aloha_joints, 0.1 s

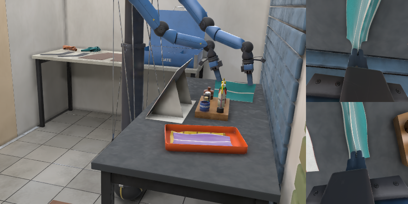R joints -49 33 47 -8 -59 22, 505 226 115, 33 19 -93, 49 -87 0, 2. L joints 9 40 36 -5 -65 -157, 673 323 112, 18 10 -98, -50 87 0, 2. Torso joints 837. Base. Camera 1792 -1415 568, -73 62 -29, 64 77 4
[0.150, 0.694, 0.625, -0.083, -1.126, -2.741, 0.02, -0.850, 0.567, 0.823, -0.146, -1.025, 0.388, 0.03, 0.837, 0.000, 0.000, 0.000]

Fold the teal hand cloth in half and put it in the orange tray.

[0.150, 0.695, 0.623, -0.083, -1.124, -2.741, 0.02, -0.850, 0.567, 0.823, -0.146, -1.025, 0.387, 0.01, 0.837, 0.000, 0.000, 0.000]
